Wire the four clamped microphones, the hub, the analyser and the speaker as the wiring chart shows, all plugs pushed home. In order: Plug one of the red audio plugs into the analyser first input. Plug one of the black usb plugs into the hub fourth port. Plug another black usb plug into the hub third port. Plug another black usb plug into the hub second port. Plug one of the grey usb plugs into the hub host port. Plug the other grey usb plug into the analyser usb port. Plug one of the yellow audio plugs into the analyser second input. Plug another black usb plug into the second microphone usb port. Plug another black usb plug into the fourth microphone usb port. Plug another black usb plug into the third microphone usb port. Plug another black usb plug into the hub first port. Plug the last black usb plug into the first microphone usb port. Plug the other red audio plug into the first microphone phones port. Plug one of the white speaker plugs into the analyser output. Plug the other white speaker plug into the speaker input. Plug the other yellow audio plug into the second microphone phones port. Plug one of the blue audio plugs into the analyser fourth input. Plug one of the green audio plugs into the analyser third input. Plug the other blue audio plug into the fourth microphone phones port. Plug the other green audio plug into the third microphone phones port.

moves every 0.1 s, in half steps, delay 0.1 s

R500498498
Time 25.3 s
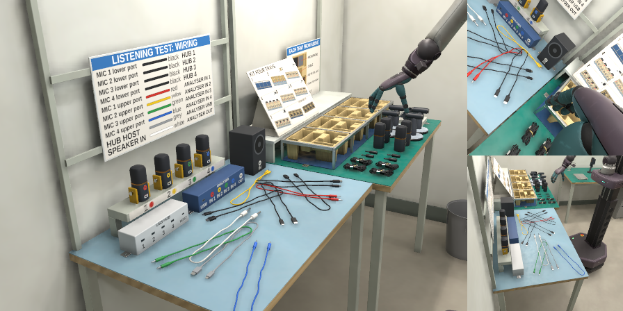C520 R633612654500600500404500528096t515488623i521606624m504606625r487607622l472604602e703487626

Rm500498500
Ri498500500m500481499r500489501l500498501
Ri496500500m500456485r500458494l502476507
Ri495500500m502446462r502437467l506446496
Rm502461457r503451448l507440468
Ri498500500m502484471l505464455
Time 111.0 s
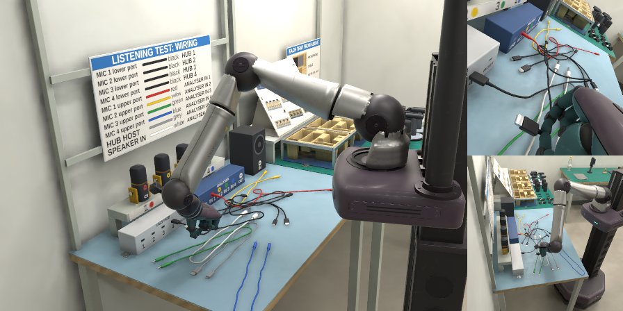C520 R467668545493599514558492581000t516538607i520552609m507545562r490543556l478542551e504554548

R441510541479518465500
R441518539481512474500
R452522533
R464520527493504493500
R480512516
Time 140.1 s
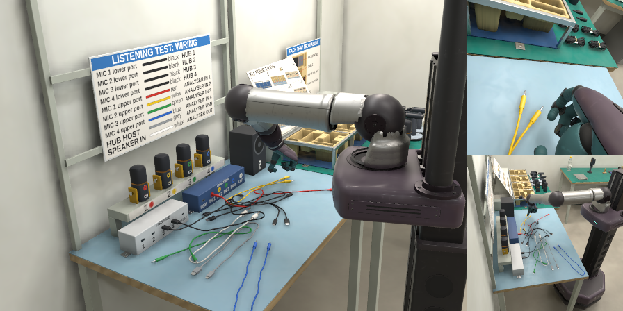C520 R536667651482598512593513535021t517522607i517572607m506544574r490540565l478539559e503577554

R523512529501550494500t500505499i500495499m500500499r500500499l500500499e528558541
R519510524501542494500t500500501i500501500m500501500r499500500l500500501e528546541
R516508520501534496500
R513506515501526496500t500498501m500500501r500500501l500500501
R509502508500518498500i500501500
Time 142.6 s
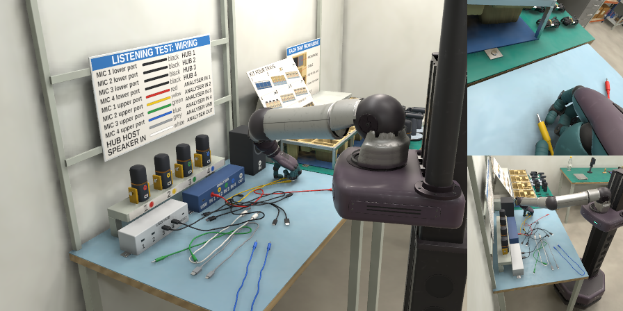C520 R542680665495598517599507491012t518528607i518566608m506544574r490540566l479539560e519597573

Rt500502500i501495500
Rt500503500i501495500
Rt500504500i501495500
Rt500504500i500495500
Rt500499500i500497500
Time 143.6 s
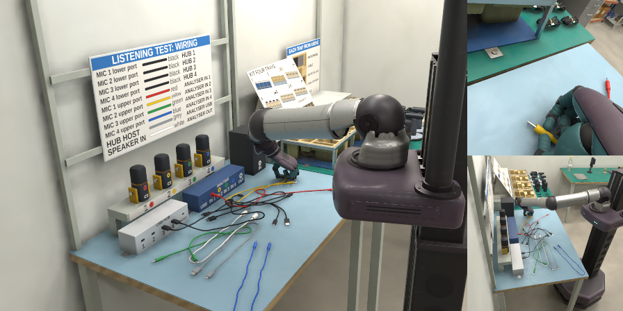C520 R542681665495598517599507491000t518535605i519554606m506544572r490540564l479539558e519597573

R502492498t500507497i501492497m500500497r500500497l500500498
R500484498t500505498i501493497m500500497r500500497l500500498
R500476498m500500497r500500497l500501498
R500464498m500500497l500501498
R502452498m500500497r500501498l500501498
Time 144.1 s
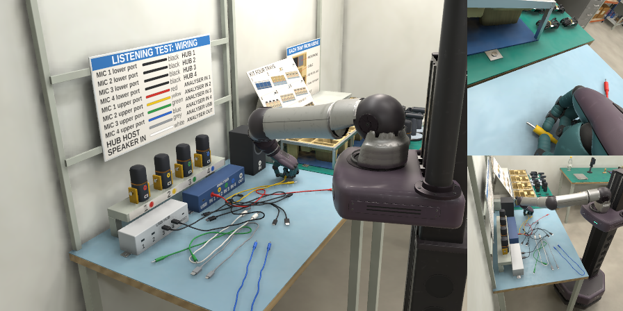C520 R542679665495598517599507491000t518535606i519554608m506544567r490540559l479540554e518596573

R502452498
R502466498m500501498r499501498l500501498
hold
R500492498t501507497i502492496m500501499r500501499l500501499
hold
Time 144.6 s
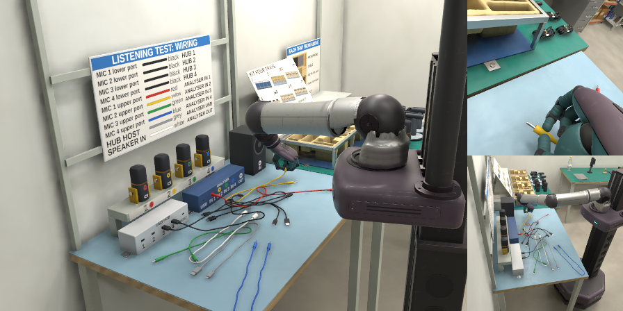C520 R542672665495598517599507491000t518535606i519554608m506545563r490541556l478541551e517591572

hold
Rt501508496i500492495r499502500
hold
hold
hold
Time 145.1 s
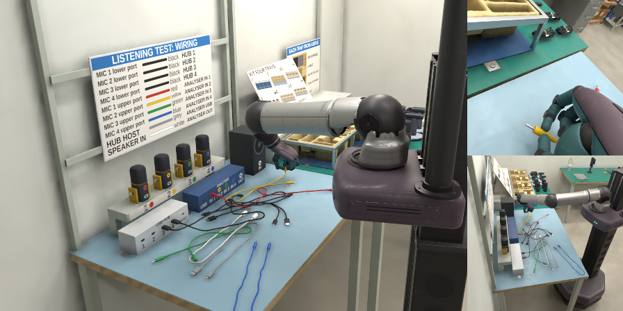C520 R542672665495598517599507491000t517535606i520553608m506545563r490543556l478542551e516591572

hold
hold
hold
R503496496
R505482485500506500500e490498488
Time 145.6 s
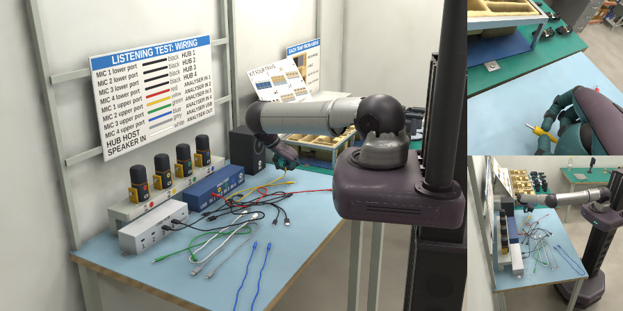C520 R542672665495598517599507491000t517535606i520554608m506545563r490543556l478542551e516591572

R510464471500512498500
R518440455501518496500
R525424438499524494500
R533412417500532492500
R539412398498542491500t502509496i501491494
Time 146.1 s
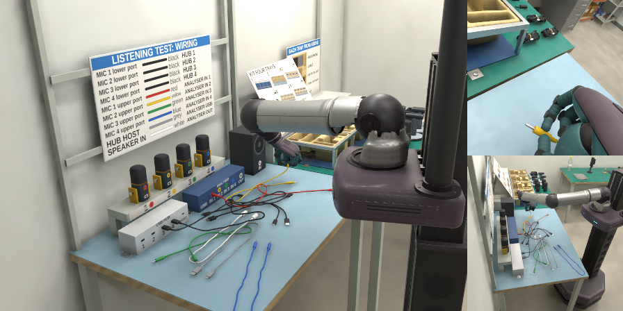C520 R545662658499598518598505481000t517535606i520554608m506545563r490543556l478542551e510585565

R547432379497552493500t502511495i501489493e462464445
R554462368497562495500t503513494i502488492
R559498363498568498500t503515492i502487490
R558524367498570498500t503516491i504485489
R556542379498570500500t503518490i504484488
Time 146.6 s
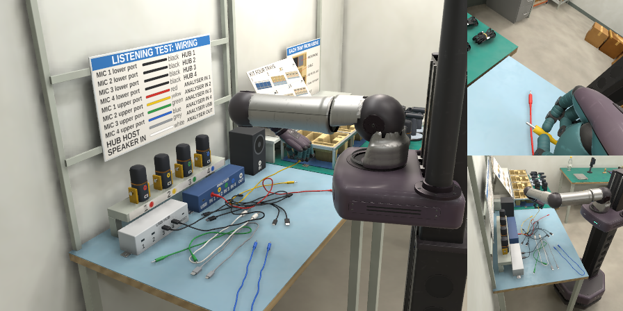C520 R555653634509598516584501445000t518535606i519554608m507545563r490543556l478542551e504580556

R550552394498570500500e503520505
R545560409498570500500t502517490
R540562423498568500500
R533564437498564500500
R529566449498558500500t502515491i503485489r500500499
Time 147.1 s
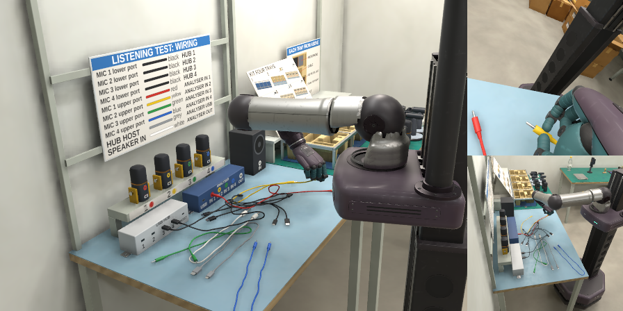C520 R564663615515598510553501415000t518536606i519554608m507545563r490543556l478542551e505583557

R522568464500546502500t501511494i502489492m500500499
R515570475500534502500t501507497i502492495e523540527
R510562484500520502500e518536520
R506550491t501506497i500493495e512530511
R503530496500504500500t500502499i498497498
